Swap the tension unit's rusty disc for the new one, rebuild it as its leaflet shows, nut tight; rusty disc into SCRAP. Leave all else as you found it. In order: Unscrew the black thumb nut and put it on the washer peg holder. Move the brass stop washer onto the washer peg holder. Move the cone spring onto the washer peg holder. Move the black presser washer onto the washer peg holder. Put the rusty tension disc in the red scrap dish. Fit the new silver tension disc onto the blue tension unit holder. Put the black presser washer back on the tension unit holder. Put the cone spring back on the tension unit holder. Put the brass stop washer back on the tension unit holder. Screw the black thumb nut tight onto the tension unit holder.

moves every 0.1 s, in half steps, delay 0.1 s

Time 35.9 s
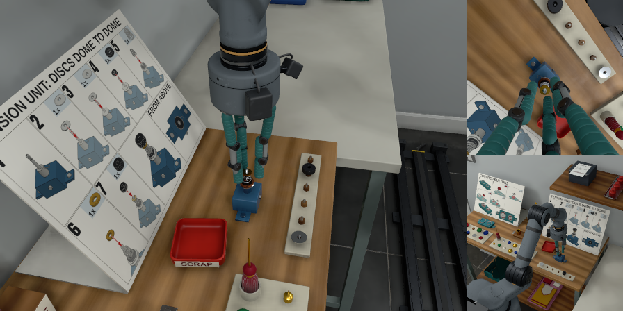C540 R502608374500600500597500476027e547499364

hold
hold
hold
hold
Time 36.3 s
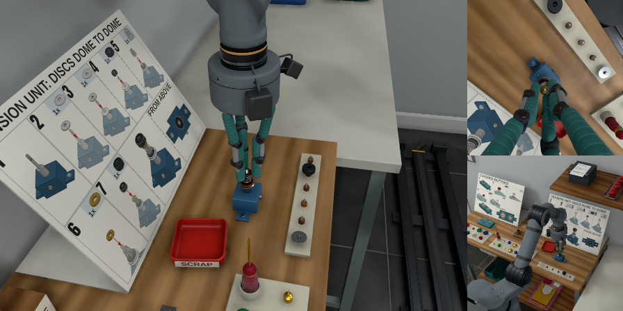C540 R502608374500600500597500476016e547499364

hold
hold
R500490500
R500472500
R514468502
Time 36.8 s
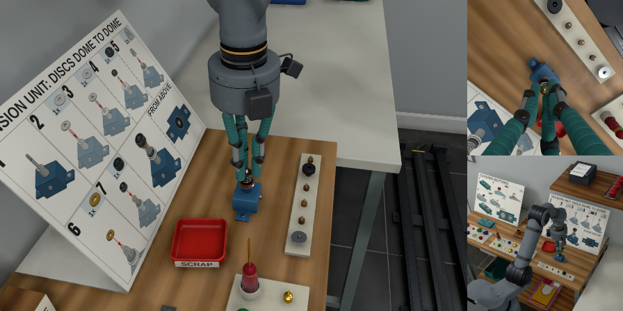C540 R501608374500600500597500476016e548498364

R540478508
R564496514
R582512518
R586528516
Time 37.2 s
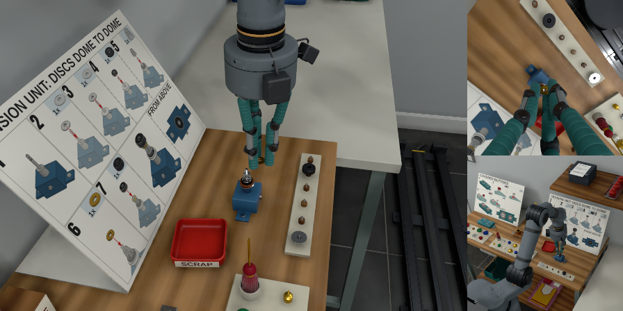C540 R511604376499600500597501477016e557491366

R582544516
R564552512
R538550506
R518544504
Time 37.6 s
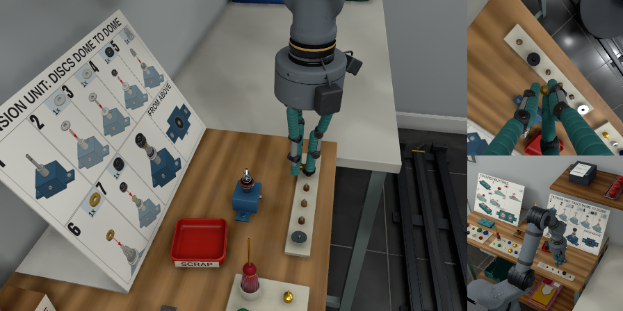C540 R526612379500600500597500476016e560490369

R504538500
R500532500
R500526500
R500518500
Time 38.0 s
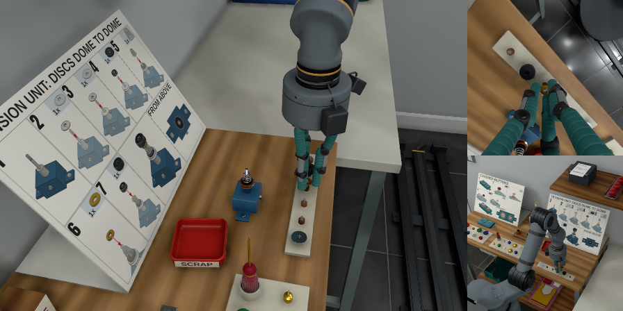C540 R528621379500600500597500477016e555496371

hold
R500502500
hold
hold
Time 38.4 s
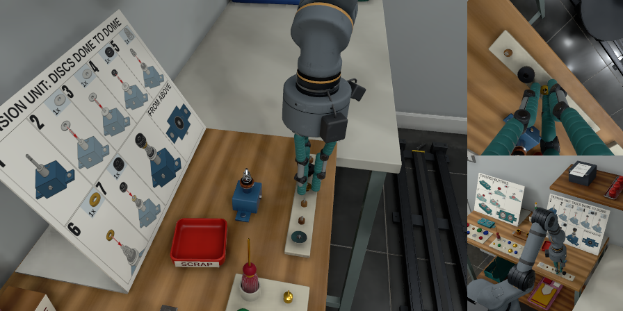C540 R529623379500600500597500476016e554496372

R500502500500500500510
R500502500500500500509
hold
hold
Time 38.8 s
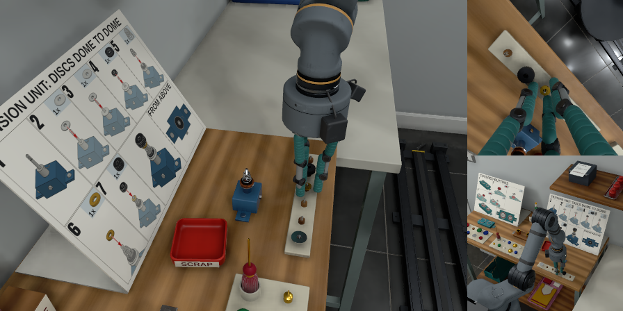C540 R529623379500600500597500476025e554496372

R500494500
R498486500
R500476500
R500470500
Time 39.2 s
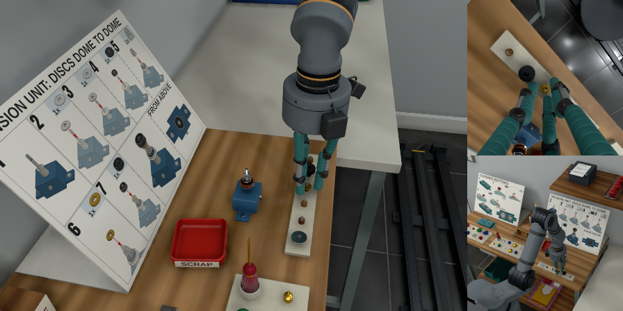C540 R528620379500600500597500477025e556494371

R494462500
R482452496
R462446492
R438448488
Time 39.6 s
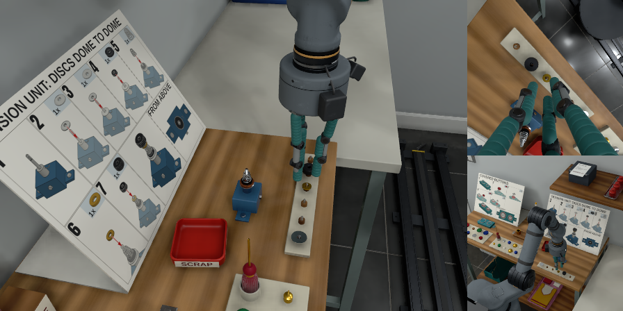C540 R524610379500600500597500476025e560490368

R422458484
R412472482
R418488484
R436502488
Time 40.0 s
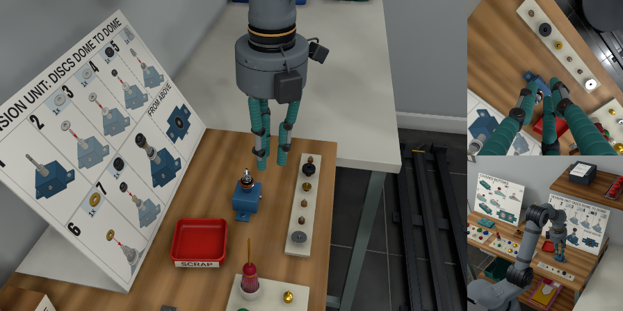C540 R507603375501600500597499476025e553494364

R460516494
R482532498
R496536500
R500528500
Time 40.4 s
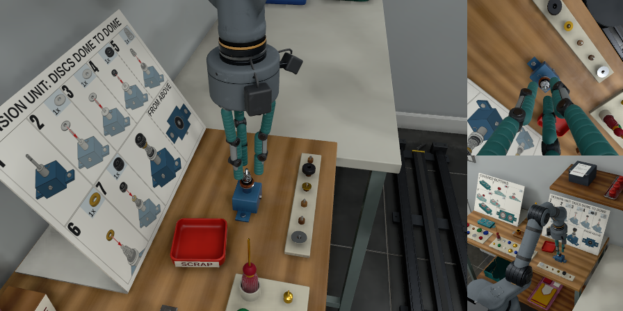C540 R502608375501600500597499476025e548498364

R500516500
hold
R500502500
hold
hold
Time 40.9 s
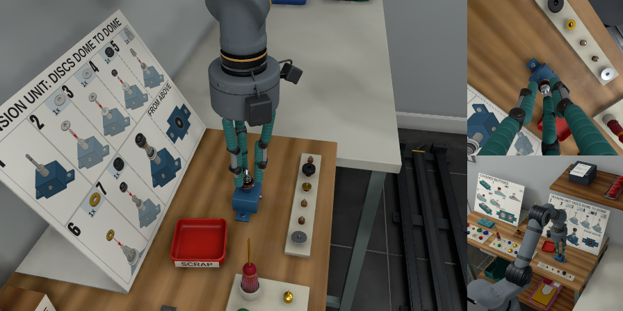C540 R502611375500600500597500476025e546500364

R500500500500500500484
hold
hold
hold
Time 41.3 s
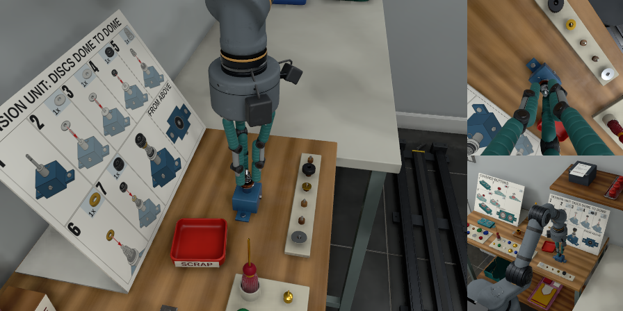C540 R502611375500600500597500476015e546500364

hold
hold
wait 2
R500492500
R500480500
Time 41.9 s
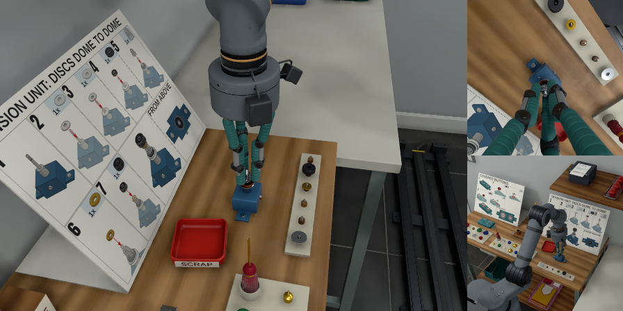C540 R502611375500600500597500476014e547500364

R500470500
R500462500
R514466498
R536478492
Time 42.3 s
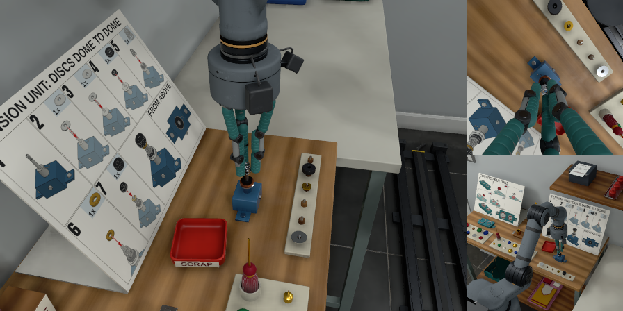C540 R502605375500600500597500476014e549497364

R560496488
R578512486
R580530486
R574544486
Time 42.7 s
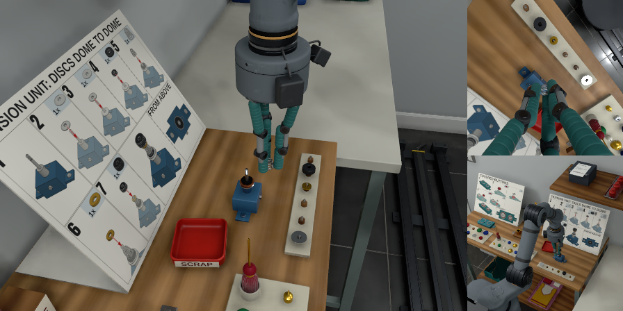C540 R515604372499600500597501476014e559489363

R556550488
R534550494
R516544498
R504532500
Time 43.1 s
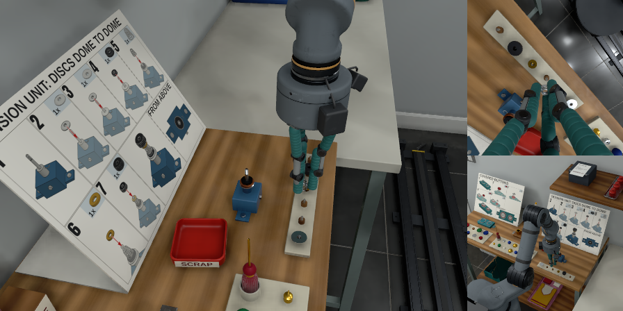C540 R526614370500600500597500476014e558491363

R500526500
R500524500
R500518500
R500508500
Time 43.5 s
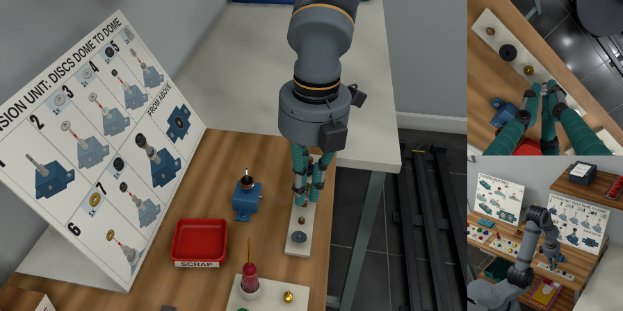C540 R526621370500600500597500476014e553495364

hold
hold
R500502500500500500511
hold
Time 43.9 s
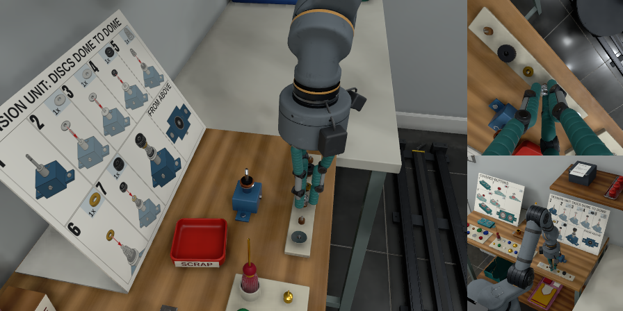C540 R526621370500600500597500476016e553495364

hold
hold
R500490500
R500474500
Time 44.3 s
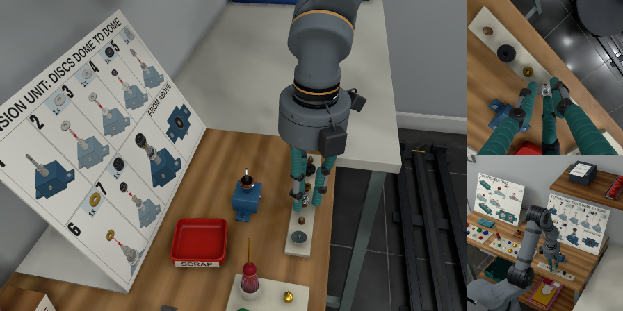C540 R526621370500600500597500476025e553494364

R494458500500500500504
R486448502
R468446506
R444448510
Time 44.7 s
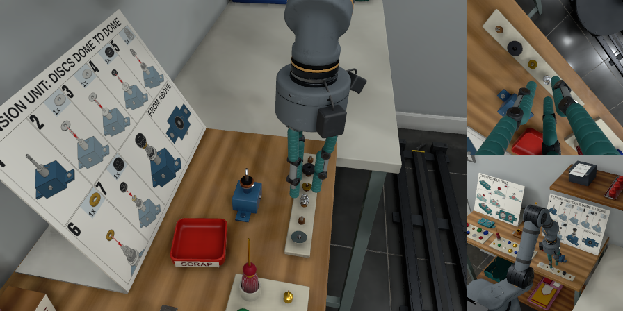C540 R524612370500600500597500476029e558491363

R426458514
R418470516
R424486514
R440502512
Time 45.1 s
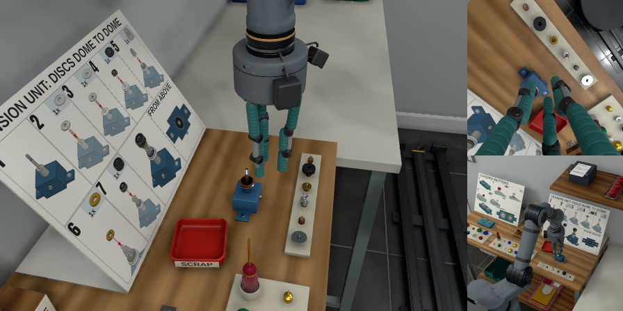C540 R507603374501600500597499476029e552494363

R462520506
R484538504
R496542500
R500534500
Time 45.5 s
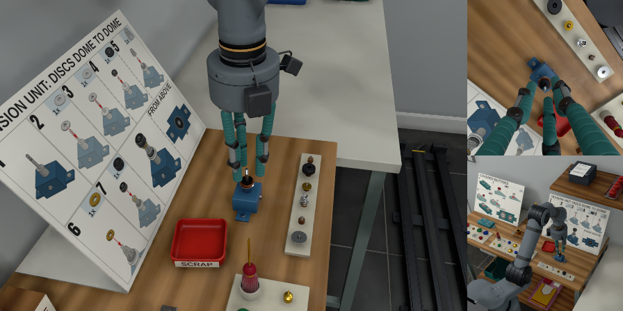C540 R502609375501600500597499476029e547499364

R500520500
hold
hold
R500500500
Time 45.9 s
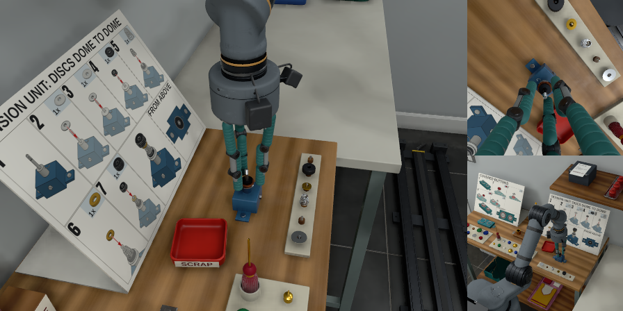C540 R502612374500600500597500476029e546501364

hold
R500500500500500500483
hold
hold
hold
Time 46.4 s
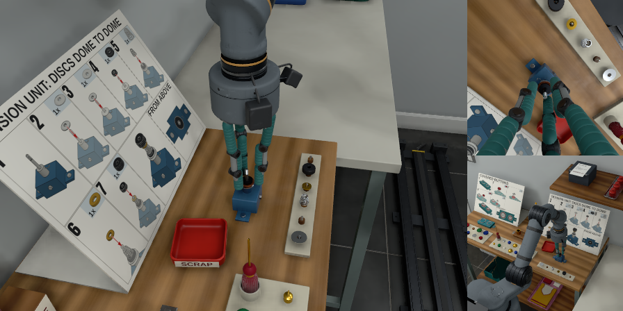C540 R502612374500600500597500476023e546501364

hold
hold
hold
R500500500500500500490
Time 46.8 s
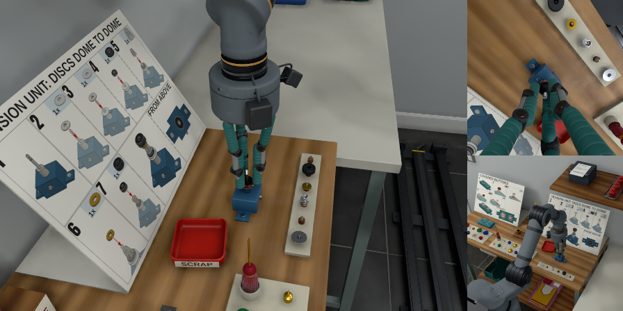C540 R502612374500600500597500476019e546501364

R500492500
R500480500
R500466500
R500456500
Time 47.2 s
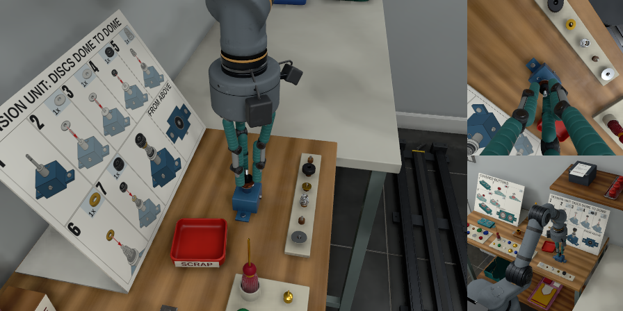C540 R502609374500600500597500476019e547499364

R512460492
R532476478
R554496466
R568512456
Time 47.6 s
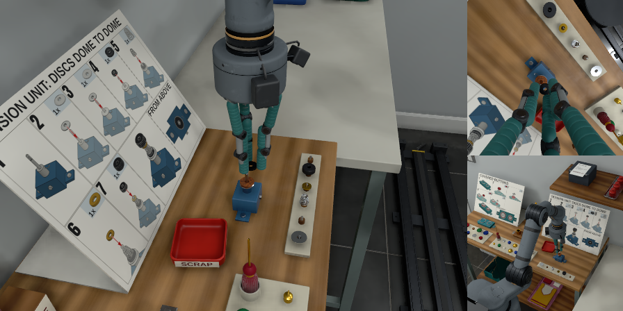C540 R506603371499600500597501476019e554492361

R572528454
R568544456
R554552466
R532552480
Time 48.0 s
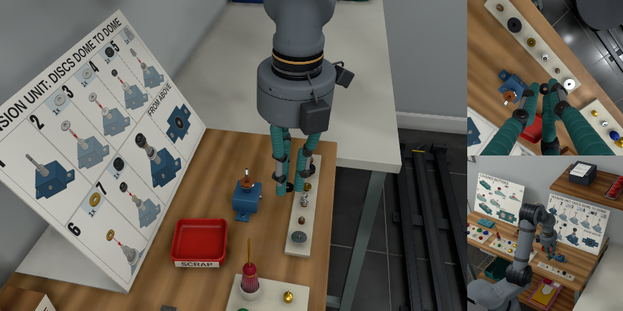C540 R521610362499600500597501476019e557490357

R514544492
R504532498
R500526500
R500524500
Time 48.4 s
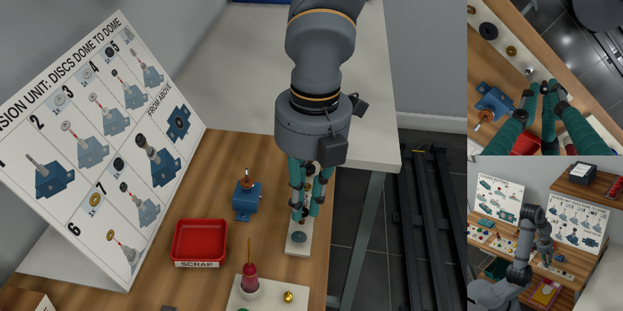C540 R524619360500600500597500476019e552494357

R500518500
R500508500
R500502500
hold
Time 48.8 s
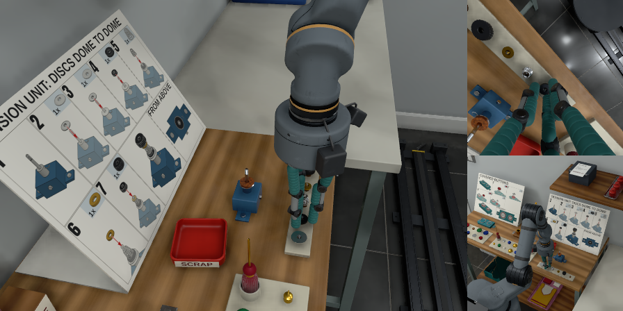C540 R524621360500600500597500476019e550495357

hold
R500502500500500500510
hold
hold
hold
